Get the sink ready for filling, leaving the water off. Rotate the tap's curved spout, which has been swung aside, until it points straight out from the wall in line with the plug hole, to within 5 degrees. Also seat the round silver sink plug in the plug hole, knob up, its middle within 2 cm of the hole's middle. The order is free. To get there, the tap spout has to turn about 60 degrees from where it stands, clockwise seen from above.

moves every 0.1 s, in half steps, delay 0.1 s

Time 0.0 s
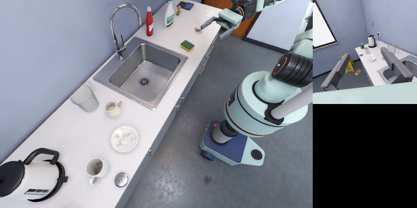C560 R553591385423507436436501577080e690570443

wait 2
R501502504502500500500
R504504509504502499500
R505506517506504499500e513482481
R511510525508506499500e519474472
R512514532512508500500e522464462
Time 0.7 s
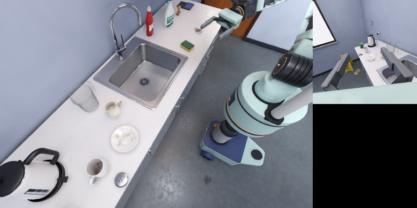C560 R553592386423508437437500577080e691569442

R515518540516508499500e526458453
R519522547518510497500e526450442
R524524555519510494500e527444434
R529528562521512494500e525438424
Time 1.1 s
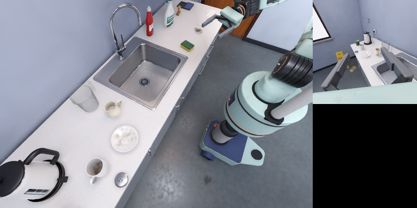C560 R556595392420514442440494580080e695562434

R534530567523514494500e522436417
R541534572523516492500e514432408
R548536577523516490500e507430401
R555538579524516488500e496430397
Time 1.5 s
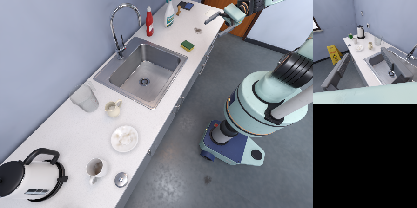C560 R561600404416524451447486583080e699552421

R562538582524516486500e485432393
R570538583523516484500e473434393
R578540583521518482500e460436393
R584540580521518480500e449440397
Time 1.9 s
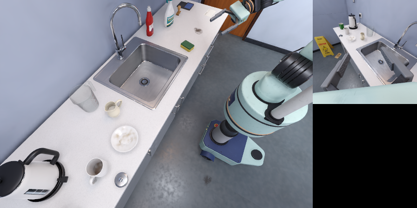C560 R572607418415536463453478586080e697540403

R589540577519518480500e436444404
R594538572516518479500e426450414
R599536565515518479500e417456424
R604532558512516477500e411462435
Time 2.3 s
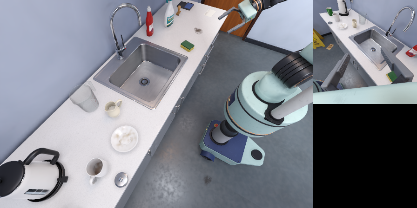C560 R586613431416549477460473588080e688530386

R605530552508516478500e405468446
R606528546506516479500e401474459
R602526538504516479500e401482471
R601524531505516481500e405486481
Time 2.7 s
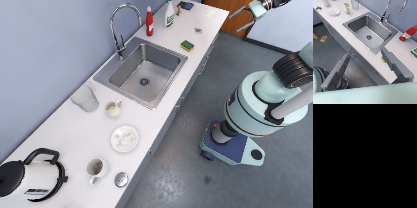C560 R604619441421561489466472590080e673525376

R596522523503514481500e409492492
R591518518501514484500e413496501
R582514514499512484500e420500508
R575512509498512486500e427502513
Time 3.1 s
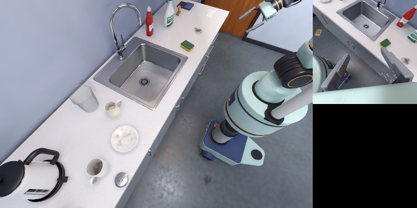C560 R619622445427568496470474592080e657523374

R566512506498512488500e438506515
R560510503498510490500e446506518
R549508501499508492500e455506518
R540506499499506492500e462506517
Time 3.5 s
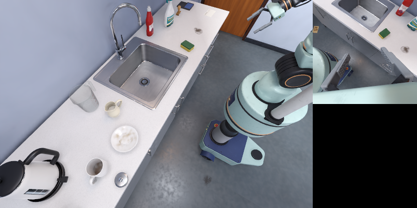C560 R633625447433574501476477594080e646523376

R530504499e472506513
R522502498499504496500e481504509
Re489502506
hold
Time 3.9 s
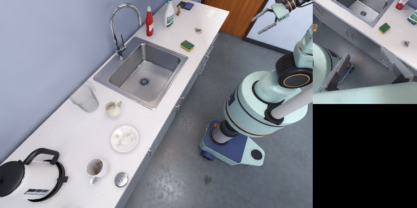C560 R639625447435576502478478595080e641524378

R500500500
hold
hold
R478510492496494499460
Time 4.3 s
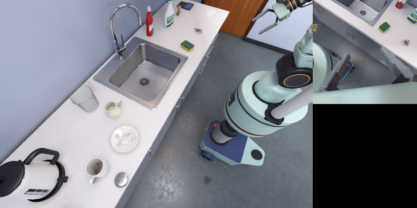C560 R640626447436577503479478595080e640524379

R454524482492488499460
R423540467487482498460
R403548459485478497500
R390552453485478497472e433518512
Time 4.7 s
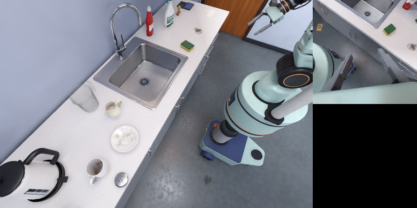C560 R631630443436577495472483594051e638525380

R383554450485478497500e427522511
R381552450487482498500e429522503
R383550448490484500500e436518497
R384546444492488499500e443516486
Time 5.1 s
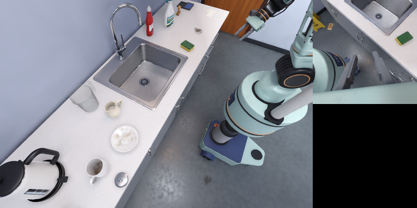C560 R611639435440577480460492591036e626528382

R384544442494490499500e447514477
R385540437496494499500e455512467
R386536433498496500500e462510460
R388532429498498500500
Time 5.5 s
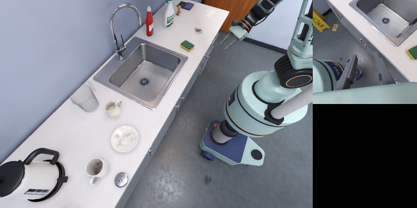C560 R591647425442577474454496589036e617531379

R390528422
R392526418
R395522413e488502443
R400518408e490502443
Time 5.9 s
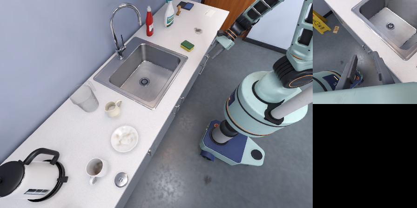C560 R572652412442577472454497589036e612532371

R401516404e491502441
R405512401e496502442
R409510399e498504442
R410508396e500504443
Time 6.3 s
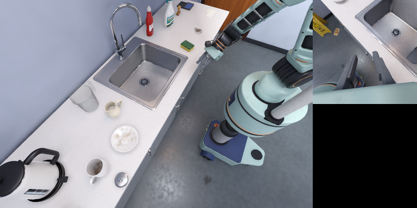C560 R556655395442577473454497589036e610533361

R412508394e500506443
R413506392e498508443
R415504391e496510442
R419504389500502500500e496512442
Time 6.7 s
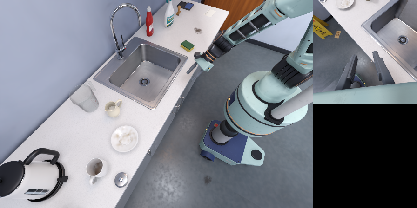C560 R541657377442577473454497589036e609534351

R421504388e494514442
R423502386e494516444
R423502386e492520445
R424502386e490522447
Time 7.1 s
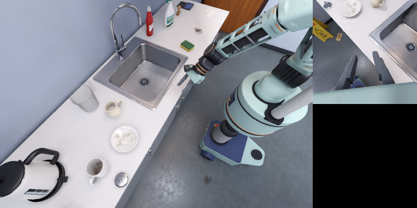C560 R527658358442577473454497589036e608536341

R424502386e488524447
R426500383e487526450
R426500383e487528452
R428500383e486530454
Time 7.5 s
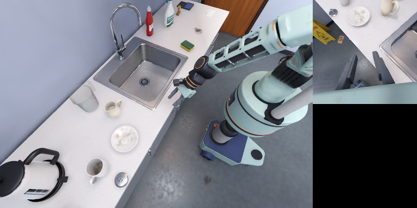C560 R514658339442577473455497589036e606540332

R428500383e482532457
R430498381e480532459
R432500380498500500500e476536460
R432500380e474540460
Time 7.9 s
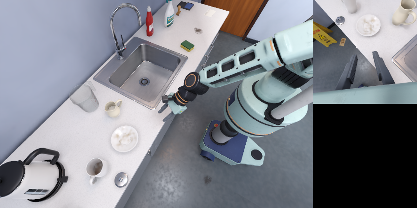C560 R501659318442577473455497589036e603545325

R432502382e472546456
R432502382498498500500e472552448
R434504382e475562440
R437506385e478570433
